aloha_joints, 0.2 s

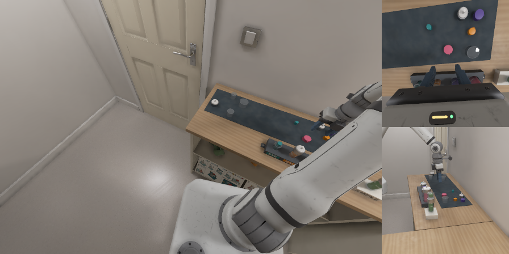R joints 38 29 106 5 41 -26, 485 -318 995, 9 0 -100, -27 -96 -3, 48. Torso joints 549. Base. Camera -7 166 1569, 55 12 -83, 22 -98 0
[0.667, 0.504, 1.850, 0.087, 0.722, -0.457, 0.44, 0.549, 0.000, 0.000, 0.000]

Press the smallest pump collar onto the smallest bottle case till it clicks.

[0.682, 0.601, 1.705, 0.139, 0.744, -0.657, 0.44, 0.549, 0.000, 0.000, -0.001]
